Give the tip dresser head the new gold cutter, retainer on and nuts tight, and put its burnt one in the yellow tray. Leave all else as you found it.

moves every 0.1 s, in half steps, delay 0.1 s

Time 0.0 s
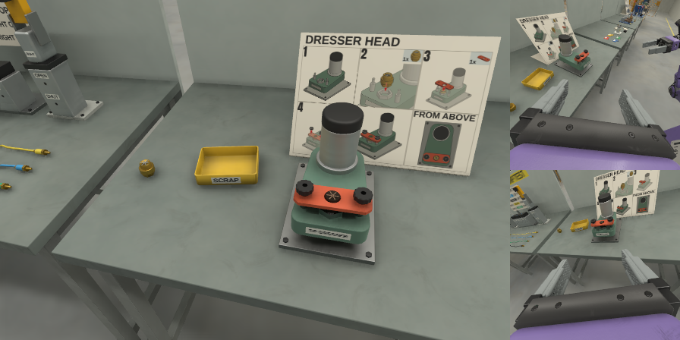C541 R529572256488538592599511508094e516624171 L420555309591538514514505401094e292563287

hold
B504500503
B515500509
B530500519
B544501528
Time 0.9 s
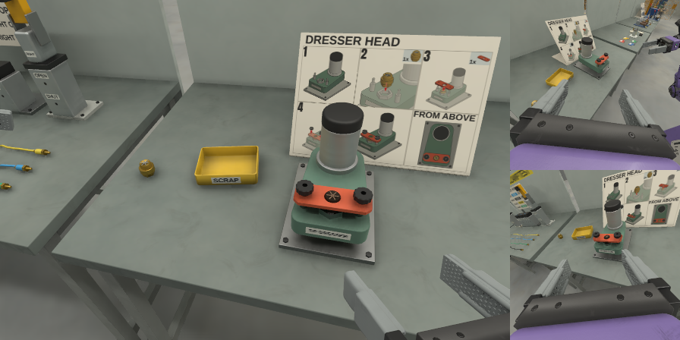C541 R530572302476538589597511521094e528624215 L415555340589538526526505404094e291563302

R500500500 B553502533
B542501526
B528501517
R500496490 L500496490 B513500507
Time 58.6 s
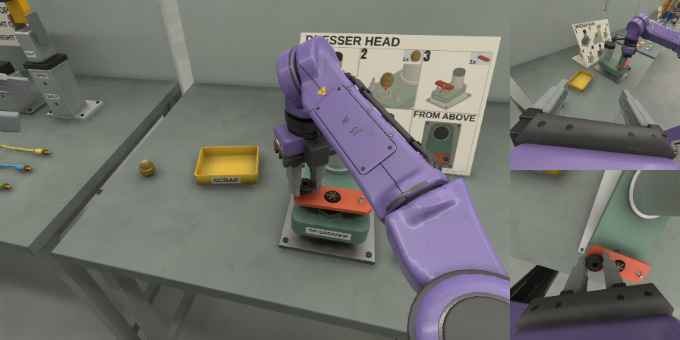C541 R517603353500600500587500549030e536563273 L411555359586538533534505406094e290563311

R502500500500358500500e502506500
R502500500500358500500
R502500500500358500500
R502500500500358500500
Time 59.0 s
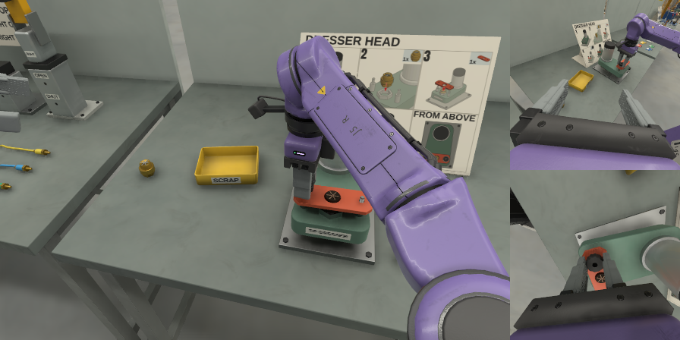C541 R517603353500600500515500599030e536563273 L411555359586538533534505406094e290563311

R502500500500366500500
R502500500500408500500
R502500500500456500500
hold
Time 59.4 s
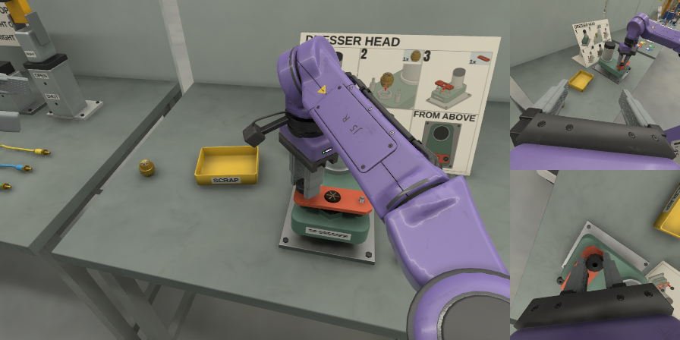C541 R517603353500600500448500586030e536563272 L411555359586538533534505406094e290563311

hold
hold
R502500498500550500515
R502500498500600500510
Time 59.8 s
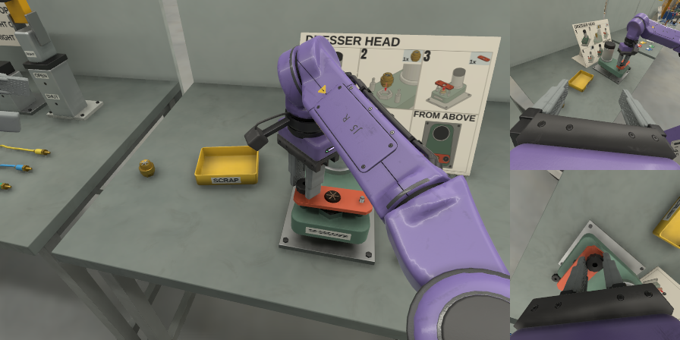C541 R517603353500600500444500583030e536563272 L411555359586538533534505406094e290563311

R500500500498636500500
R498500500498642500500
R498500500500642500500
R500500500500642500500
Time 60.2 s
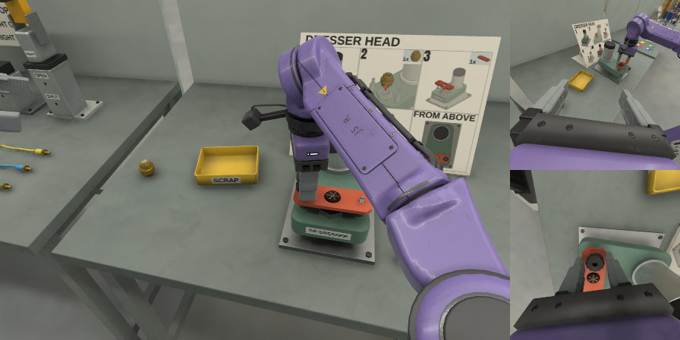C541 R517603353500600500523500597040e536564273 L411555359586538533534505406094e290563311

R500500500500642500500
R500500500500642500500
R500500500500642500500
R500500500500642500500
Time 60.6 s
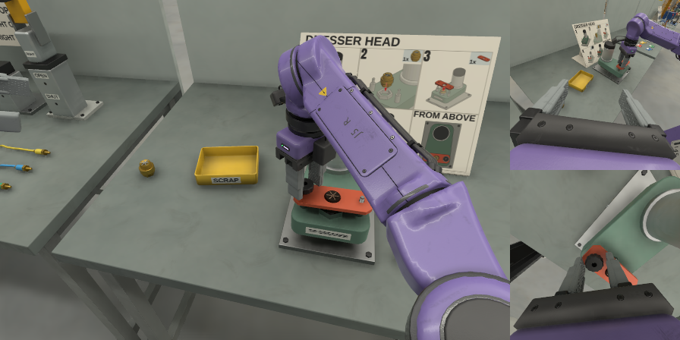C541 R517603353500600500585501552040e537566274 L411555359586538533534505406094e290563311

R500500500500642500500
R500500500500642498500
R500500500500640498500
R500500500500640500500
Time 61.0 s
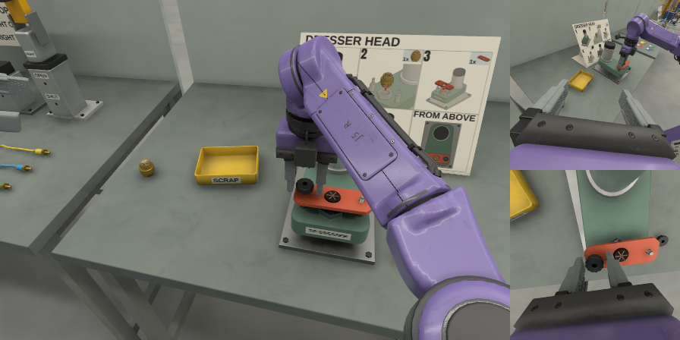C541 R517603353500600500594500465040e537568274 L411555359586538533534505406094e290563311

R498500500500642500500
R498500500500642500500
R500500500500642500500e500500500
R500500500500642500500
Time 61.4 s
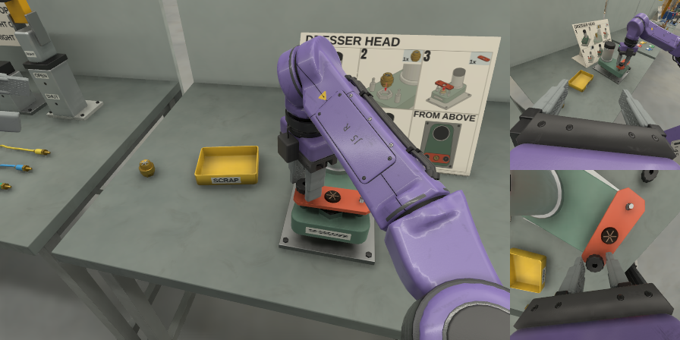C541 R517603353500600500521500402040e538570275 L411555359586538533534505406094e290563311

R500498500500642500500
R500500500500642500500e498496500
R500500500500642500500
R500500500500632500500
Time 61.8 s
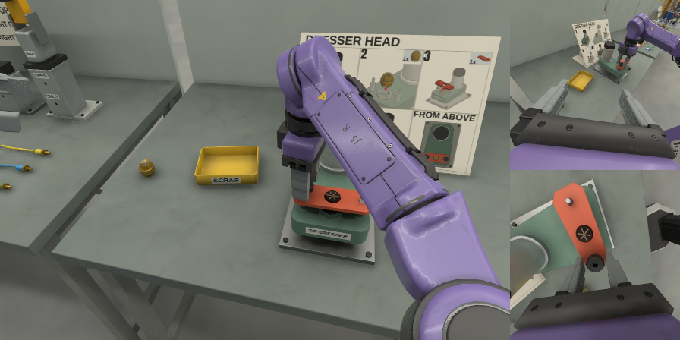C541 R517603353500600500445500416040e538570275 L411555359586538533534505406094e290563311

R500500500500592500500
R500500500500536500486
R500500498500462502500
R500498498500404502500
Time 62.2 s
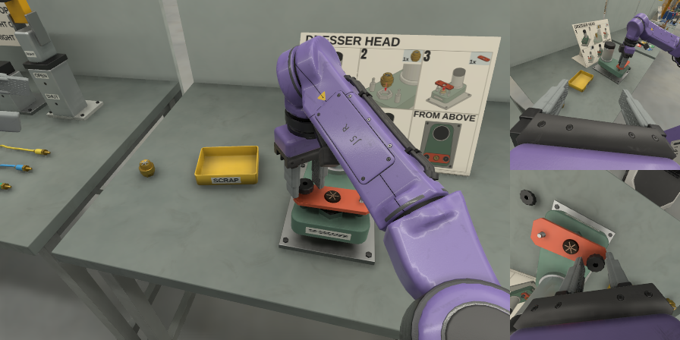C541 R517603353500600500407500463038e538570275 L411555359586538533534505406094e290563311

R502498500500368500500
R502498500500358500500
R502498500500356500494
R502498500500356500500
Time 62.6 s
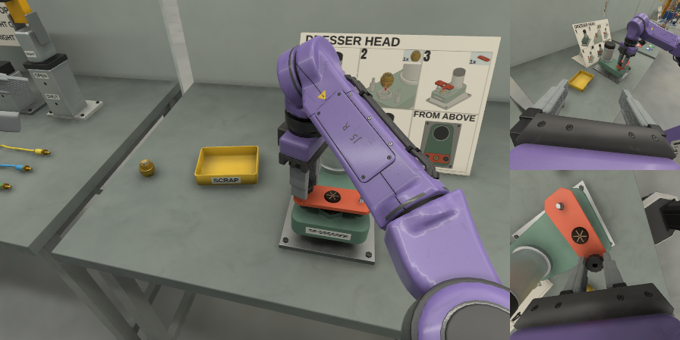C541 R517603353500600500452500412031e537569274 L411555359586538533534505406094e290563311

R502498500500358500500
R502498500500358500500
R502498500502358500500
R502498500502358500500
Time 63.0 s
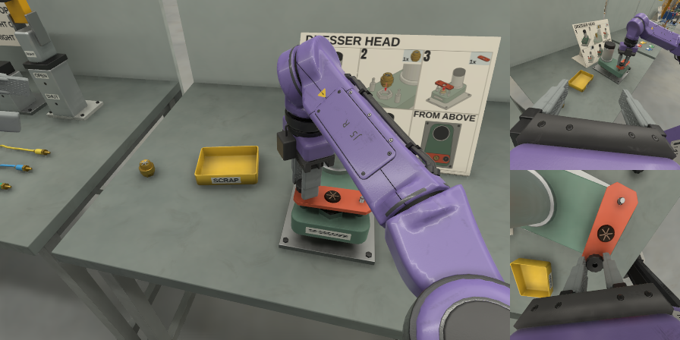C541 R517603353500600500539500408031e537567274 L411555359586538533534505406094e290563311

R502498500500358500500
R502498500500358500500
R502498500502358500500
R502498500502358500500
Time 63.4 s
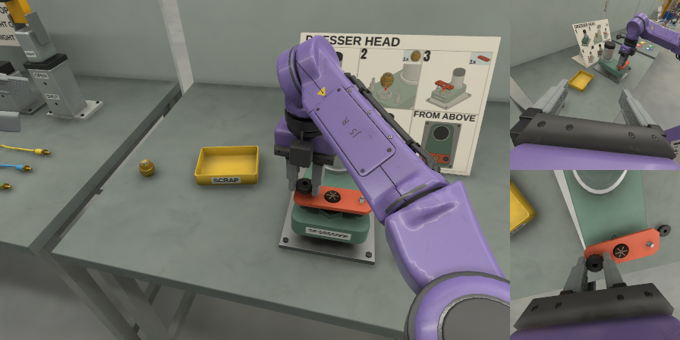C541 R517603353500600500599500484031e536565273 L411555359586538533534505406094e290563311

R502498500500358500500
R502498500500358500500
R502498500500358500500
R502498500500358500500
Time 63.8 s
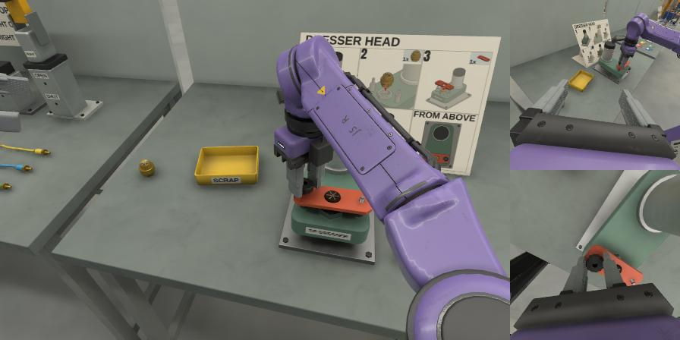C541 R517603353500600500574500567031e536563273 L411555359586538533534505406094e290563311

R502498500500358500500e500498500
R500500498500358500500e504508501
R500500498500358500500
R502500500500366500500
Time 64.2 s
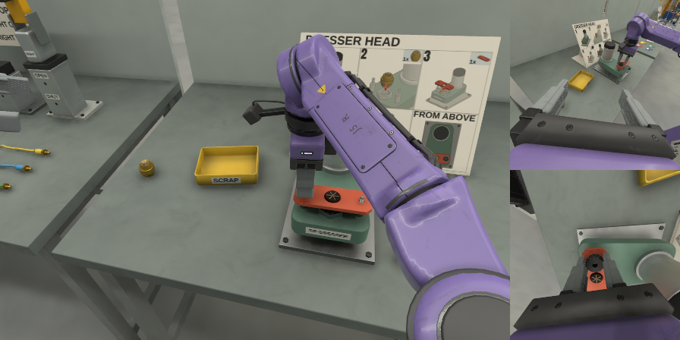C541 R517603353500600500504500600031e536563273 L411555359586538533534505406094e290563311

R502494500500408500500
R502490500500456500500
hold
R500496500
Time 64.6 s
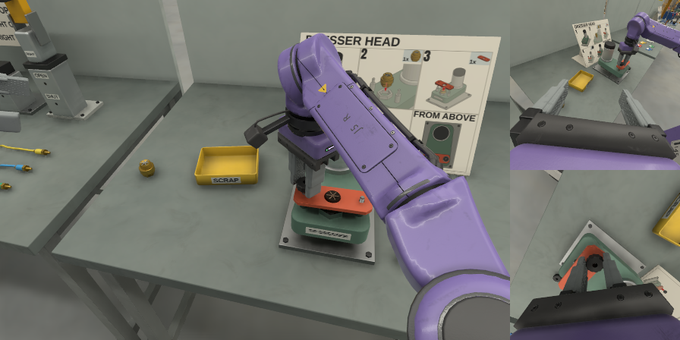C541 R517602353500600500444499583031e536563273 L411555359586538533534505406094e290563311

hold
hold
hold
hold
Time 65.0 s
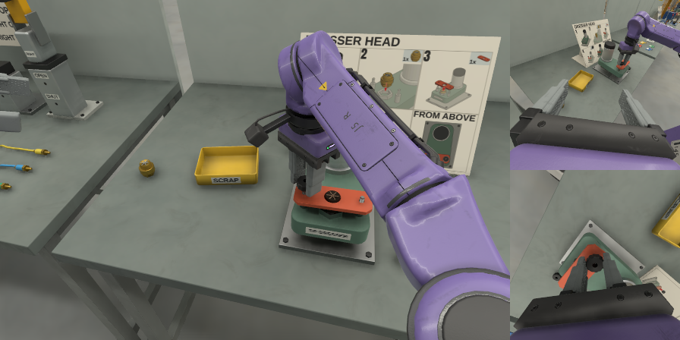C541 R517601353500600500444500583031e536563273 L411555359586538533534505406094e290563311

hold
R500502500
hold
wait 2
R498492500
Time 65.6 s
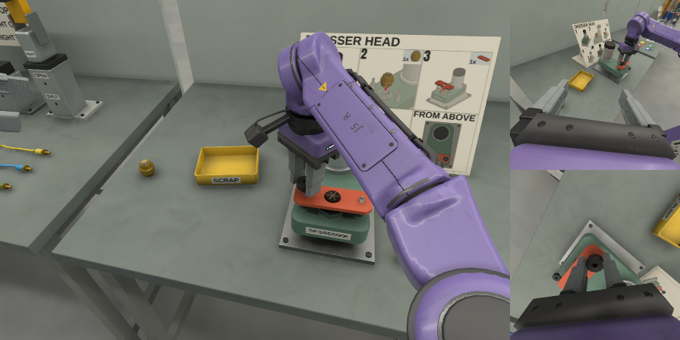C541 R517602353500600500444500583031e536563273 L411555359586538533534505406094e290563311

R498484500
R487476504500510500500
R474478509500524500500
R447490518498548500500
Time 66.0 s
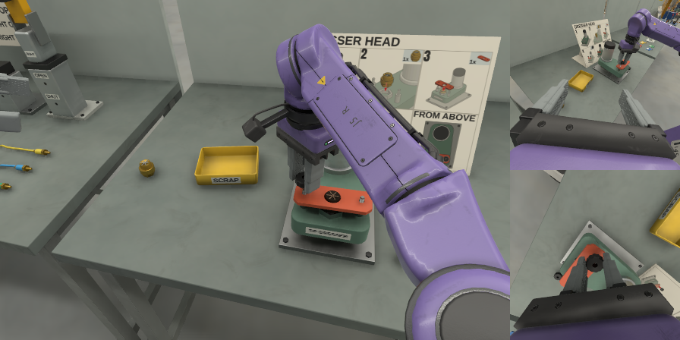C541 R515598353500600500450500586031e535561274 L411555359586538533534505406094e290563311

R428508524500570500500
R424540526500588500500
R430568523502596500500
R445596520502598500500
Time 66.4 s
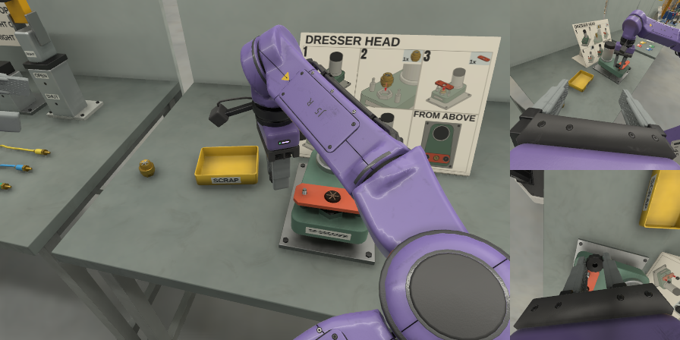C541 R503602357500600500490501599031e533560279 L411555359586538533534505406094e290563311

R454610515502596500500e503534527
R465612511502582502500e502528521
R474602507502564502500e501522516
R485582503502538502500e502518511
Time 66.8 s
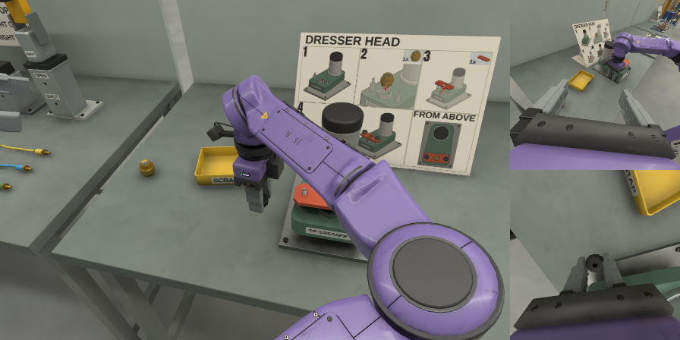C541 R495623360500600500548500587031e533567286 L411555359586538533534505406094e290563311

R494564501502518500500e501510506
R498542500500506500500e499504504
R500524500
R500510500
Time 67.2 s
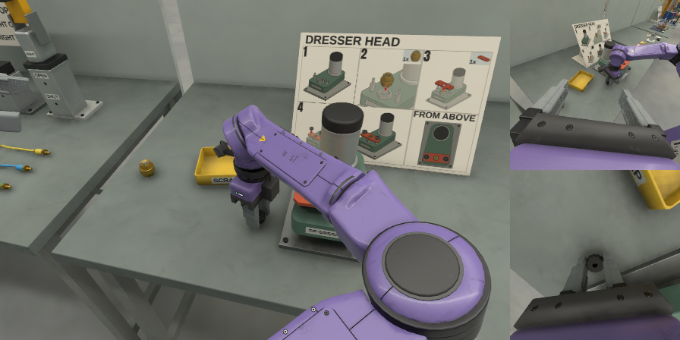C541 R494632360500600500556500583031e533568287 L411555359586538533534505406094e290563311

hold
hold
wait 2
R500500500500500500515
R500500500500500500513
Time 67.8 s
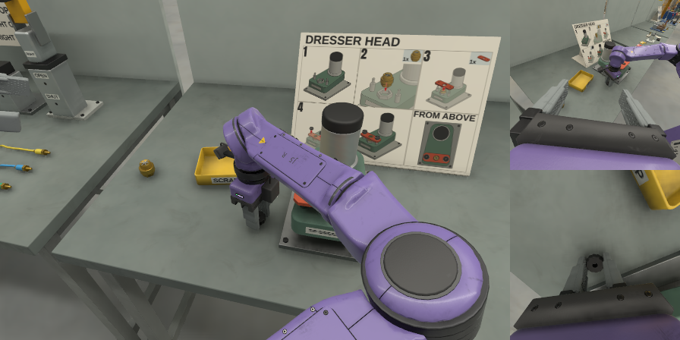C541 R494633361500600500556500583032e533568287 L411555359586538533534505406094e290563311

hold
R500500500
hold
hold
R500492500
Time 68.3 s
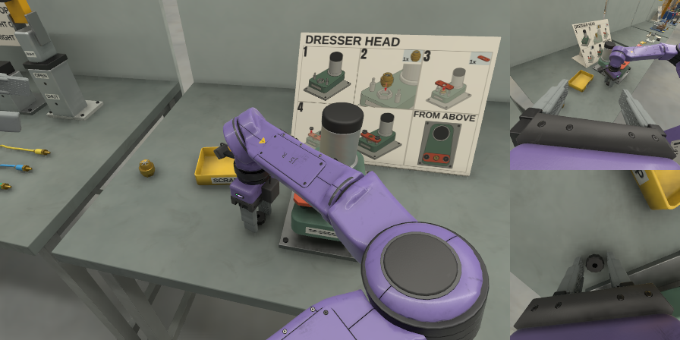C541 R494633361500600500556500583044e533568287 L411555359586538533534505406094e290563311

R500482500500502500500
R500466498500508500500
R502452498500518498519
R507438497499542494500
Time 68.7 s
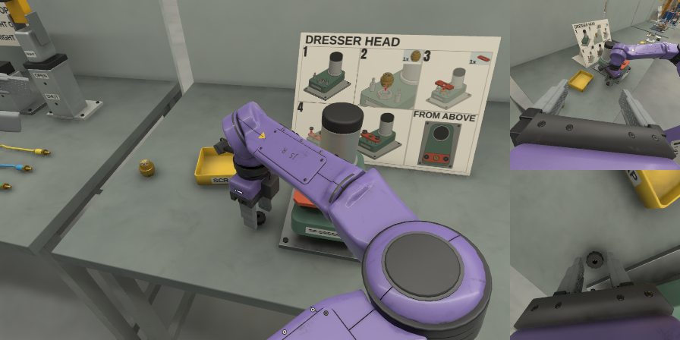C541 R494628360500600500559500580063e532567286 L411555359586538533534505406094e290563311

R513428498500566488500
R515424495501590484500
R518422493502602482500
R520422494503610482500
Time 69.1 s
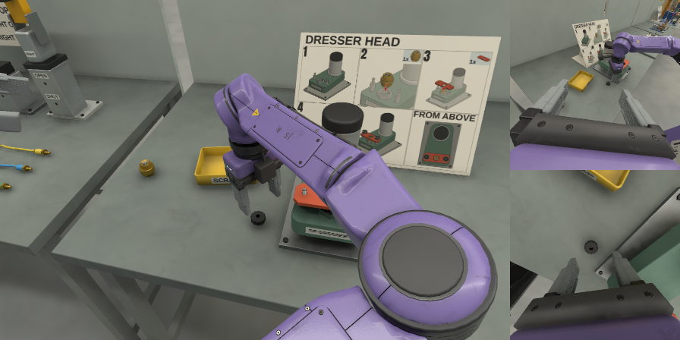C541 R496616360507600499587495549063e531562286 L411555359586538533534505406094e290563311

R520424494508610481500
R526432493512610480500
R535444489513608478500
R548462483515606476500
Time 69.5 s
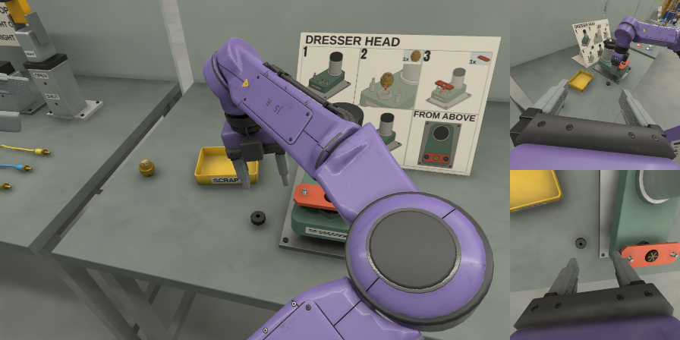C541 R501603359517599496597483481063e528556286 L411555359586538533534505406094e290563311

R561476479517604477500e502486480
R570482477521604476500
R574482478525602476500
R574480476527602475500
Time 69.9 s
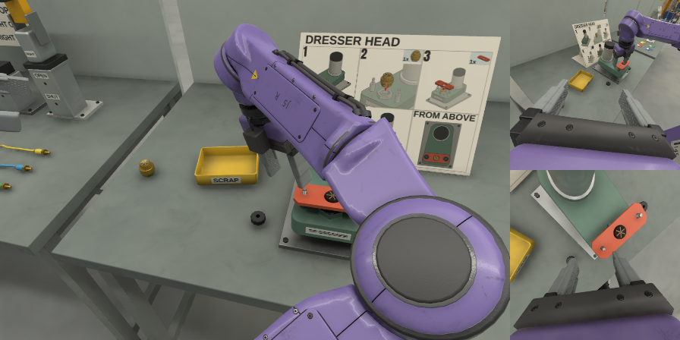C541 R512598355527596493561477424063e528554282 L411555359586538533534505406094e290563311

R574478476530602473500
R570478477530598473500
R565484480529588475500
R550498483522566482500
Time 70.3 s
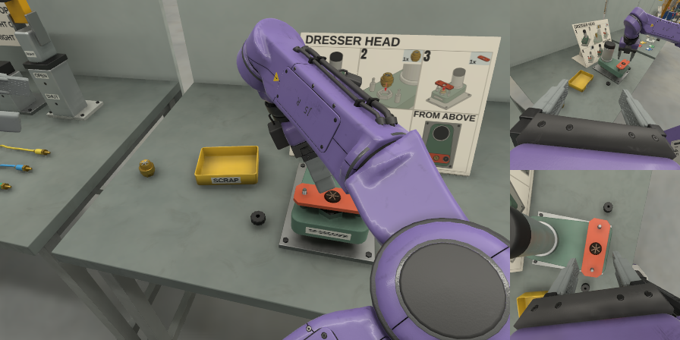C541 R526593350537592490493492401063e530554277 L411555359586538533534505406094e290563311

R533512488515544487500
R517520495507522493500
R506518499
R500512500
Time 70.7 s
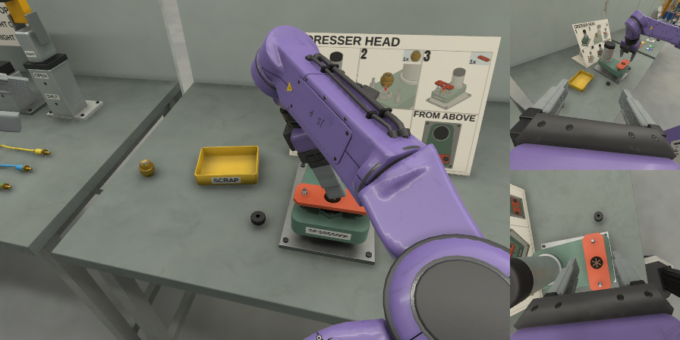C541 R531596349540591489473500404063e532556275 L411555359586538533534505406094e290563311

hold
hold
hold
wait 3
R500508500
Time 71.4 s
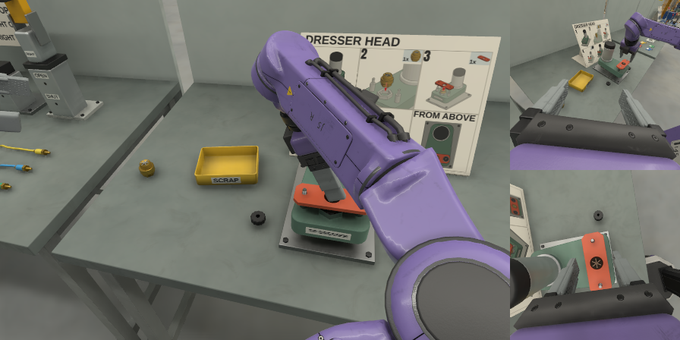C541 R530597349540591489473500404063e532557275 L411555359586538533534505406094e290563311

R500518500
R502534500500500498500
R502544500
R500542500
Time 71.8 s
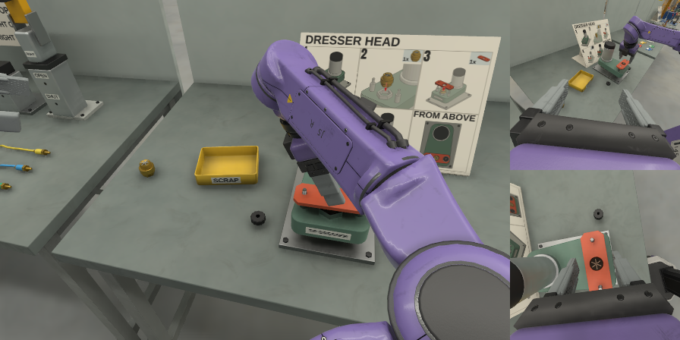C541 R531602349541591489473500404063e534560276 L411555359586538533534505406094e290563311

R500532500
R500516500
hold
hold
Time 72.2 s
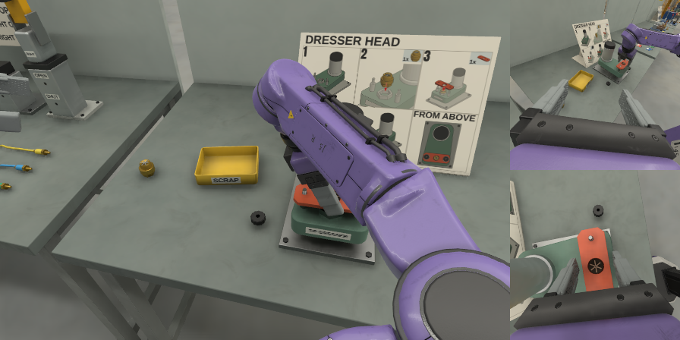C541 R531606349541591489473500404063e535562276 L411555359586538533534505406094e290563311

R500500500500500500478
hold
hold
hold
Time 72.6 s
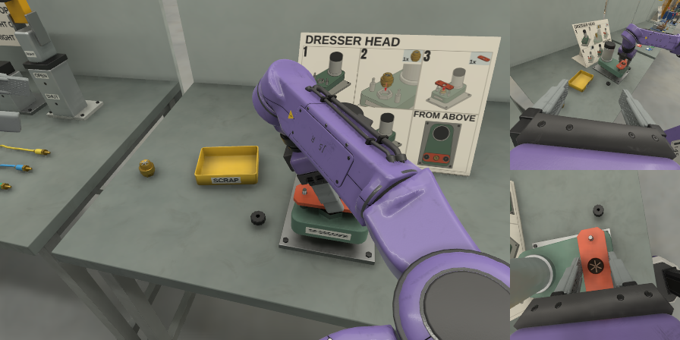C541 R531606349541591489473500404049e535562276 L411555359586538533534505406094e290563311

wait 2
R500492500
R500482500
R500464500
R504452501
R524450505500498500500
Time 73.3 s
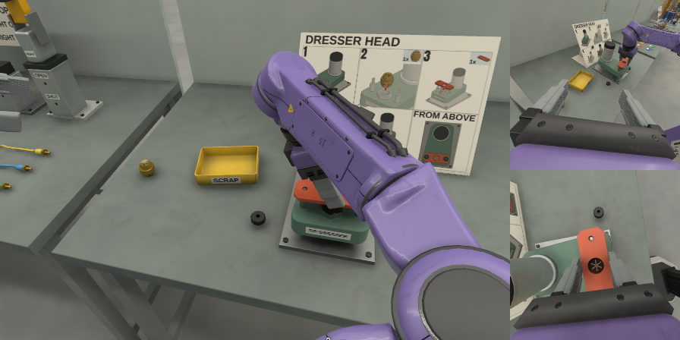C541 R531602349541591489473500404049e534561276 L411555359586538533534505406094e290563311

R549454510500494500500
R581466514500490500500
R604478519500486500500
R618488521500484500500
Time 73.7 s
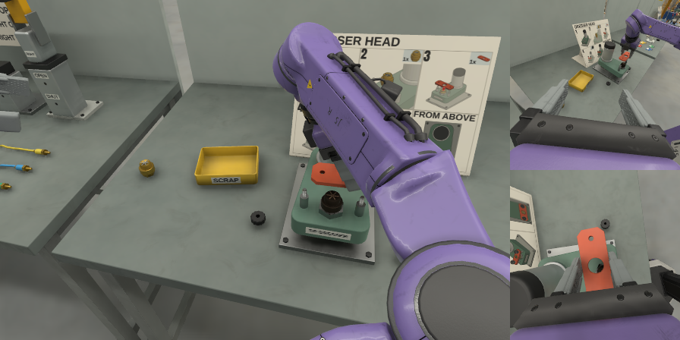C541 R541594351541591490477500403049e533558275 L411555359586538533534505406094e290563311

R622496524500484498500
R616512523502484498500
R606530521502482498500
R590562518500482498500
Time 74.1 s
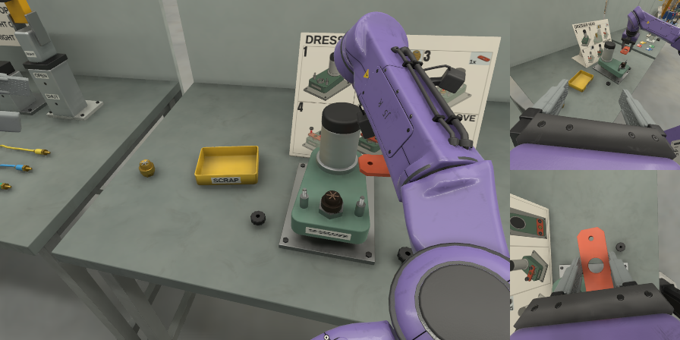C541 R564596356541591495488500401049e534562276 L411555359586538533534505406094e290563311

R577588515500482498500
R566606515500484498500
R560612514502484498500
R549608512502486498500
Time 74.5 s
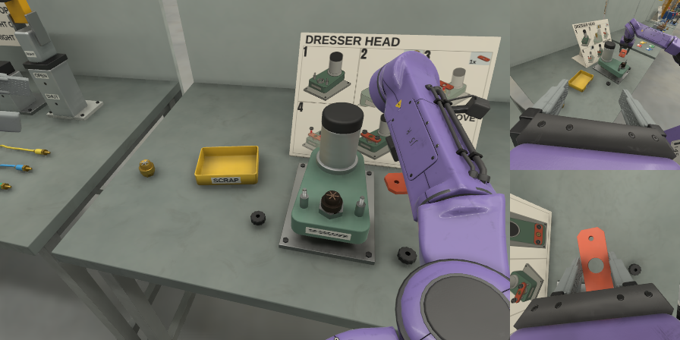C541 R576611358542591498498499400049e537568277 L411555359586538533534505406094e290563311

R537600507502488498500
R522584504
R510566502
R502542502500498500500
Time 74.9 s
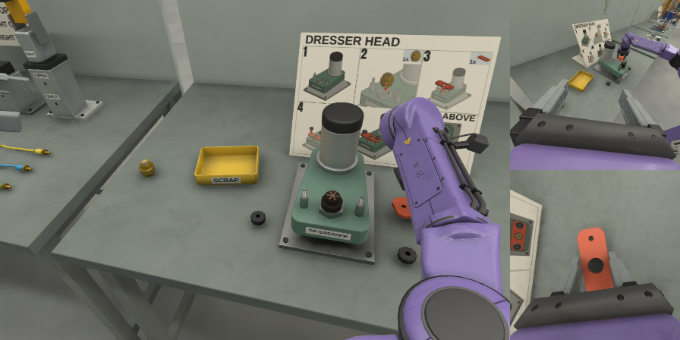C541 R583629359543590502504500400049e539577277 L411555359586538533534505406094e290563311

R498524500
R498512500
R502502500
hold
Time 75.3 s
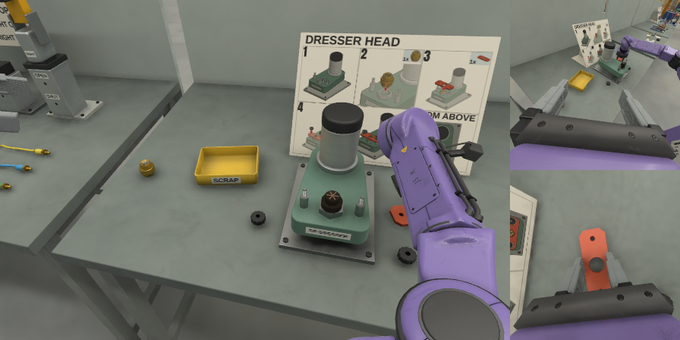C541 R583631360543590502505500400041e539577278 L410555359586538533534505406094e290563311

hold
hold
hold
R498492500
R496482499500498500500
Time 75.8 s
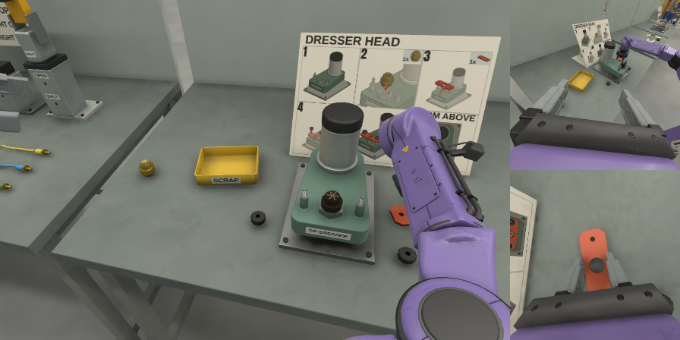C541 R583631360543590502504500400041e539577278 L411555359586538533534505406094e290563311

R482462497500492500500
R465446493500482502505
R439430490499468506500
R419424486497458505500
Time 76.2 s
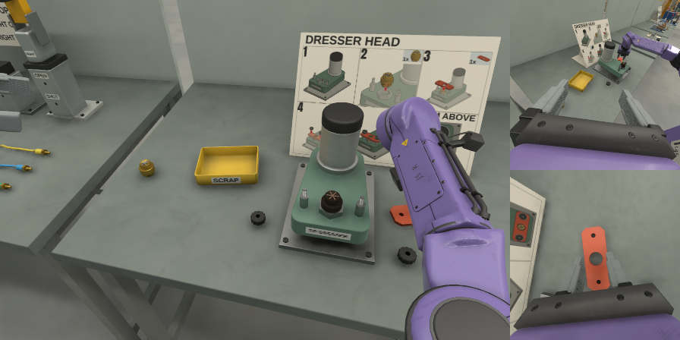C541 R579624359542591505512500401041e539576275 L411555359586538533534505406094e290563311

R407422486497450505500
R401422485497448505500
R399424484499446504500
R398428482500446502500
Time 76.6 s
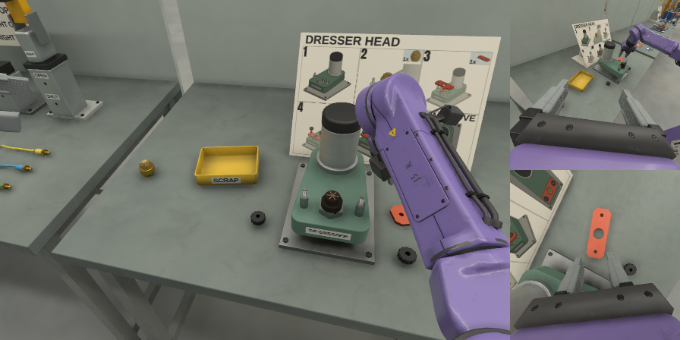C541 R562610356536592516541500409046e541575266 L411555359586538533534505406094e290563311

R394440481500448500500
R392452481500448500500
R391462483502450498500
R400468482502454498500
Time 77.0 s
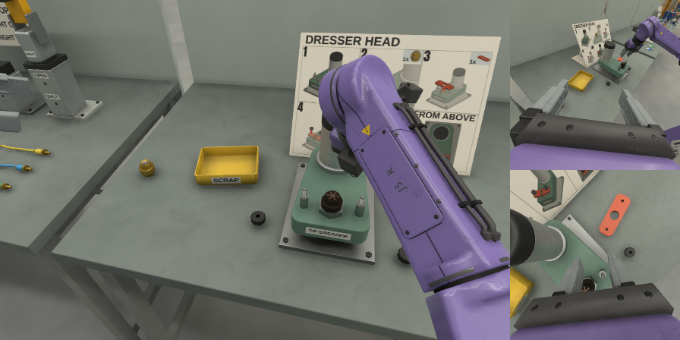C541 R543599353529592528569500427046e541575260 L411555359586538533534505406094e290563311

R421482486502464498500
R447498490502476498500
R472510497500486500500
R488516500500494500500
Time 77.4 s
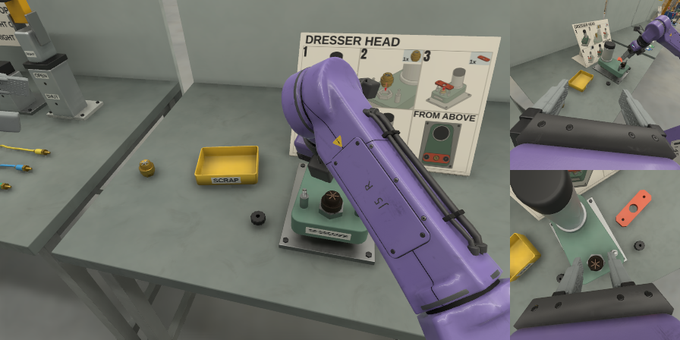C541 R530596351524590535583500444046e542577257 L411555359586538533534505406094e290563311

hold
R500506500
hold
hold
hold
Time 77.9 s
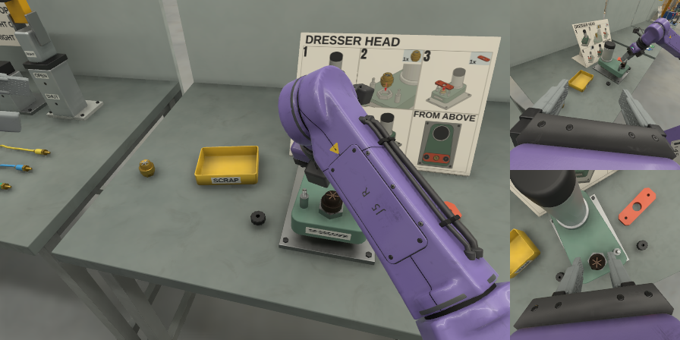C541 R529598351524591535583500445046e542578257 L411555359586538533534505406094e290563311

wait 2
R500506500
R500514500
R500528500
R500538500
R500544500
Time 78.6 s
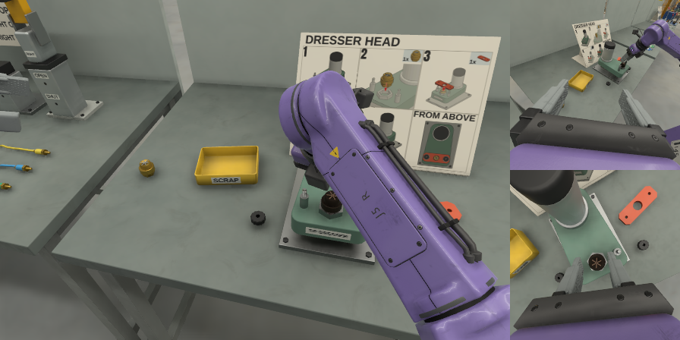C541 R529600351524591535583500445046e542579257 L411555359586538533534505406094e290563311

R500544498
R500536498
R500526500
hold
